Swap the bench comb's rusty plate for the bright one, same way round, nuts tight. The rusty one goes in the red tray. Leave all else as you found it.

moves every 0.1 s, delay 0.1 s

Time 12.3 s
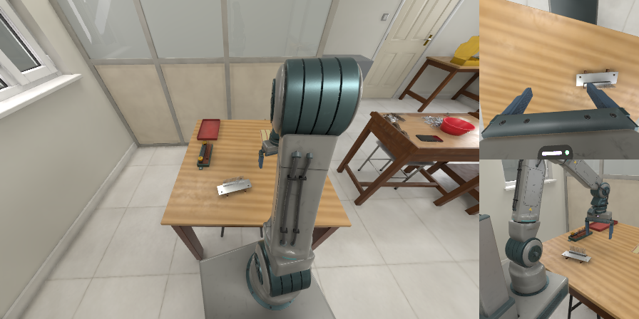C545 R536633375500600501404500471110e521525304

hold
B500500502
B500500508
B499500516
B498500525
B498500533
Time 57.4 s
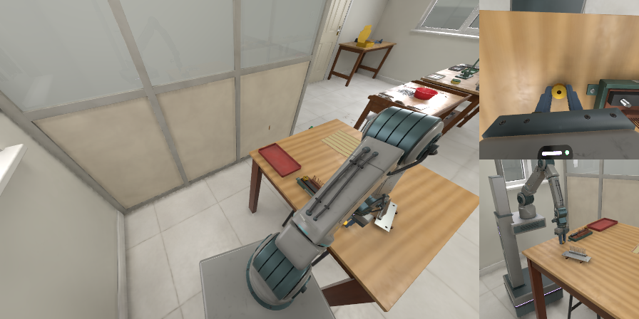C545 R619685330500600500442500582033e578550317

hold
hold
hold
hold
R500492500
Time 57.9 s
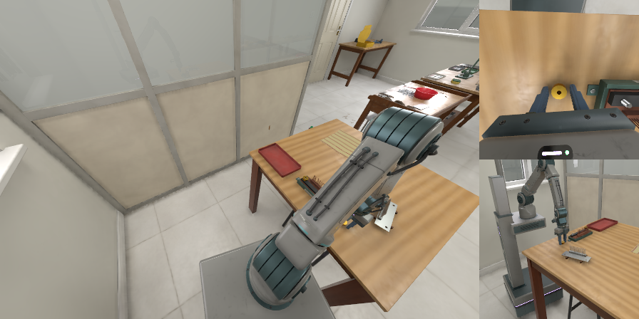C545 R619685330500600500442500582042e578550317

R500482500
R500469500
R499459501500501500500
R497452505500507500500
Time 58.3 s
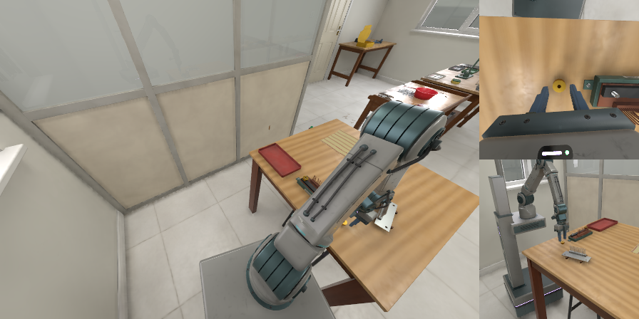C545 R619674330500600500443500582042e571543314

R493454512500516500500
R486469525499534500500
R480486537499549500500
R477497544499558500500
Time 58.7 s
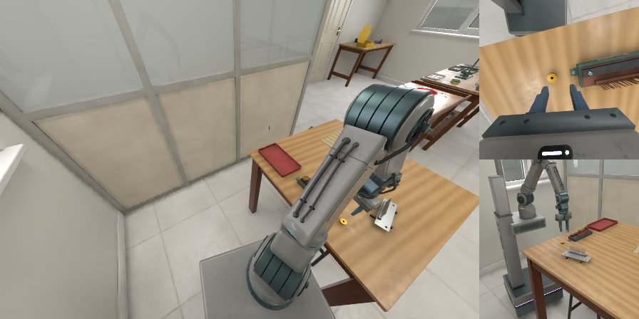C545 R614661339500600500482500598042e558538318

R476500544500560499500
R476501543500560499500
R476501543500559500500
R476501543500559500500
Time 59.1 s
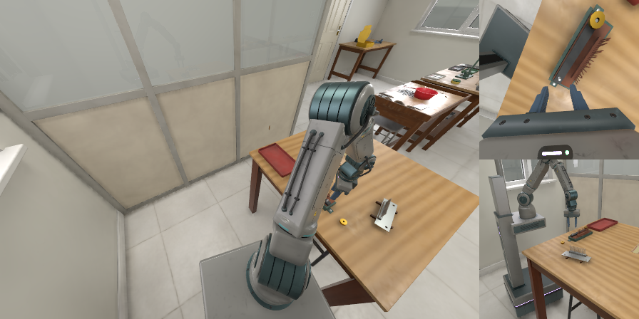C545 R605661355500600500553500585042e549540328

R476500543500560500500
R476500543500560499500
R477500543499559499500
R478501540500555500500
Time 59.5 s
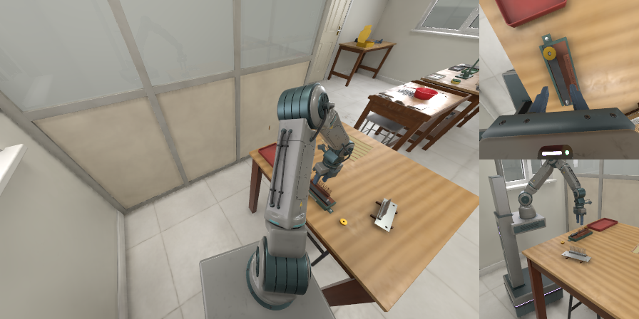C545 R596661372501600500599499517042e535547340

R480502535500549500500
R487506524500534500500
R493510513500519500500
R499508504
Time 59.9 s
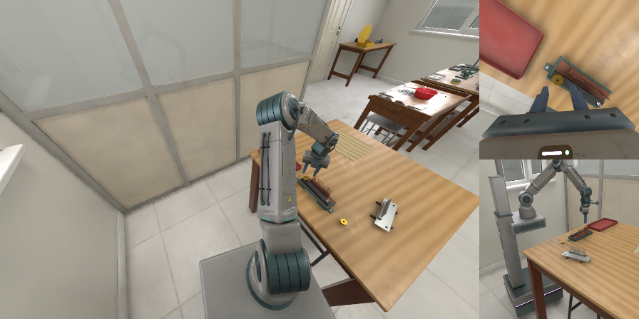C545 R589662385500600499591500459042e524556349

R500503500500502500500
R500500500
hold
hold
hold
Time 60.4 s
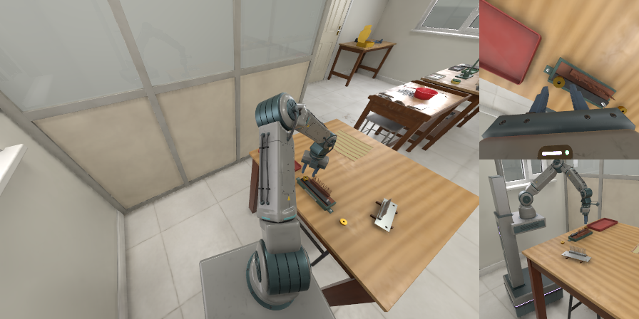C545 R589664386500600500589500455042e523557351

hold
R500506500500510500495
R500513500500520500500
R500521500500524500500
R500525500500522499500
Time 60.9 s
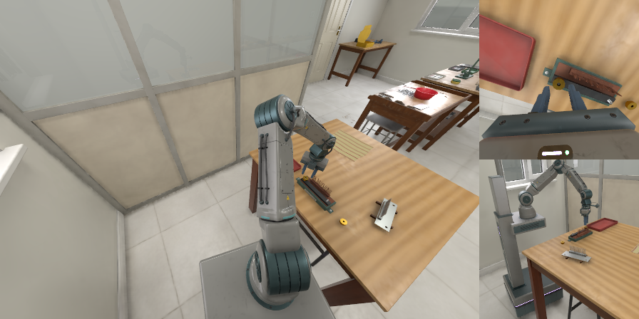C545 R589667386500600500580500440037e523559352

R500523500500514499500
R499516500
R500508500
R500502500501500500463
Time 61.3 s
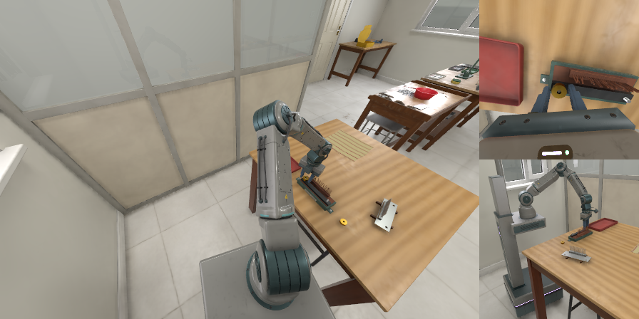C545 R588675386501600500569499428037e523566356

hold
hold
hold
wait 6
R500499500500487500500
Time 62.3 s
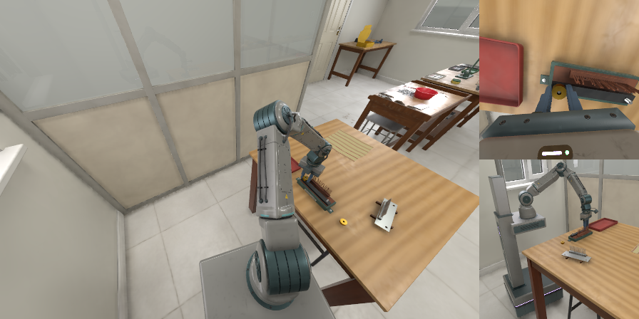C545 R588676386501600500569500428027e523565356

R499499500500472501500
R499499500500456501500
R499499500500445501500
R499499500500440501500
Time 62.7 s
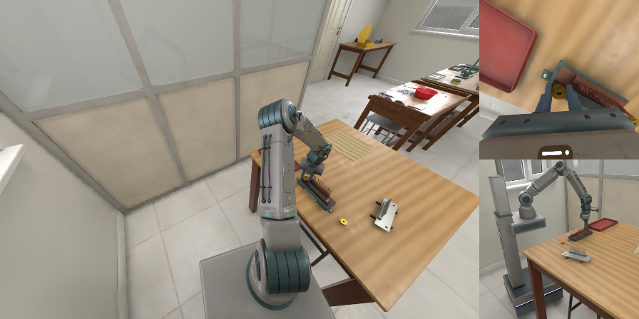C545 R588676386501600500597499475027e528562354

R499499500500439501500
R499499500500439501500
R499499500500439501500
R499499499500439501500
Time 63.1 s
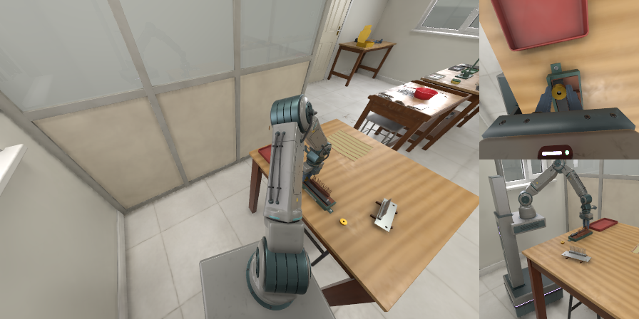C545 R588675386501600500582499558027e535557349

R499499499500439501500
R499499499500439501500
R499499499500439501500
R499499499499438501500
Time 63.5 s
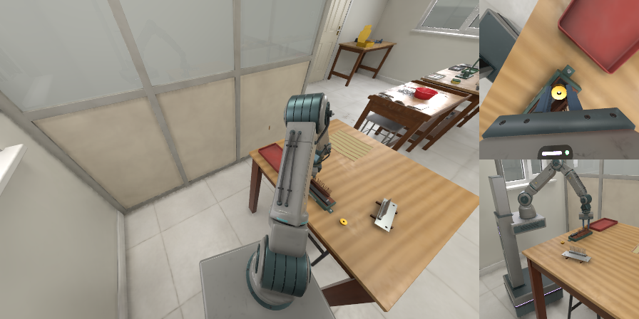C545 R588675386501600501520499598027e541554345

R499499499499438501500
R499499499499439501500
R499499499499439501500
R499499499499439501500
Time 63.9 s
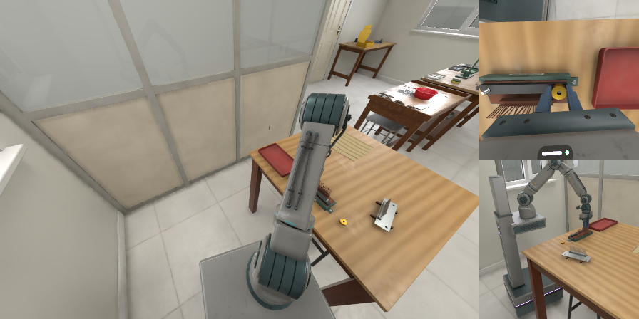C545 R588675386501600501429500571027e551551340

R499499499499439501500
R500499499500439501500
R500499499500439501500e524500486
R500499499500439501500
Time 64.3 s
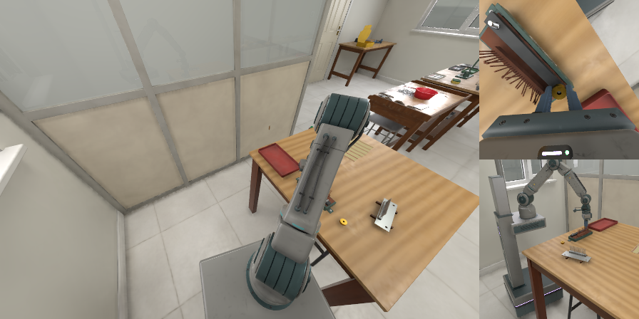C545 R588675386501600500400501492027e560551335

R500499499499439501500
R500499499499439501500
R500499499500439501500
R500499500500440501500
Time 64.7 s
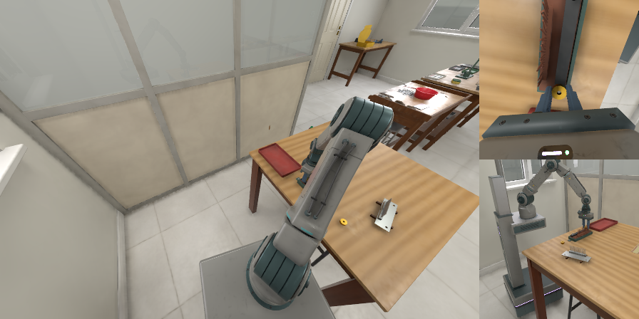C545 R588675386501600500433501426027e566551331

R500499500500440501500
R500499500499439501500
R500499500499439501500
R500499500500439501500
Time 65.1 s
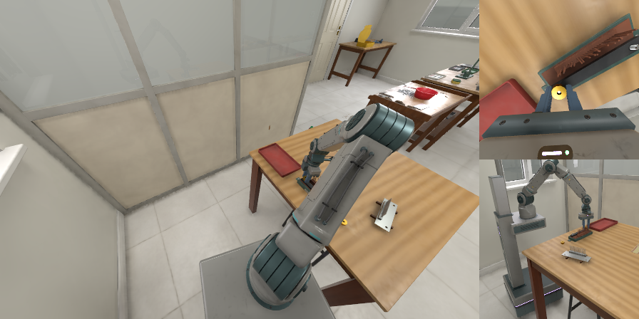C545 R588675386501600500513500401027e574553326

R500499500500441501500
R500499500500450501500
R500499500500462500500
R500499500500478500500
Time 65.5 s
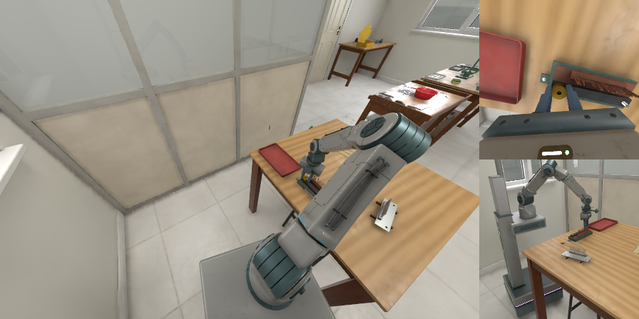C545 R588675386500600500581500442027e583557321

hold
hold
hold
R500499500500500500510
R499499500500502500500
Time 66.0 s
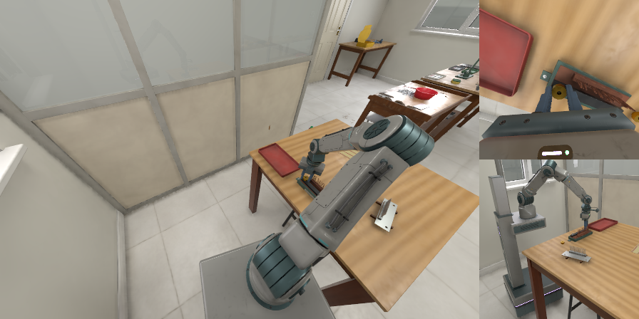C545 R588675386500600500586500448027e584558321

R499499499500513500500
R499500499500528500500
R499500500500544500500
R500500500500554500500
